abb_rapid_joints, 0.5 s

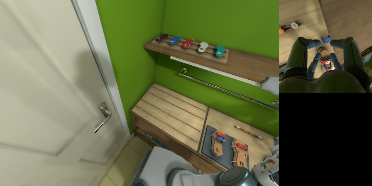R joints 54 -29 42 81 31 46 105, 533 -461 848, -6 -37 -93, -90 -38 21, 48, tips 0 -34 158, 33 0 157, 0 34 158, -34 0 158. Torso joints 529. Base. Camera 4 205 1496, 53 35 -77, 55 -83 0
MoveAbsJ [54.5,-28.9,42.1,80.8,31.2,46.4,104.6], vmax, fine, tool0;
g_MoveTo 48.2;
Set_thumb [0.0,-33.7,157.7];
Set_index [33.3,0.0,157.3];
Set_middle [0.0,33.5,157.8];
Set_ring [-33.5,0.0,157.5];
Set_torso [528.7];
Set_base [0.0,0.0,0.0];

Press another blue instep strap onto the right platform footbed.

MoveAbsJ [53.2,-26.7,46.0,76.0,33.3,45.0,103.0], vmax, fine, tool0;
g_MoveTo 48.0;
Set_thumb [0.0,-33.1,157.9];
Set_index [33.6,0.0,157.8];
Set_middle [0.0,33.6,157.7];
Set_ring [-33.1,0.0,157.6];
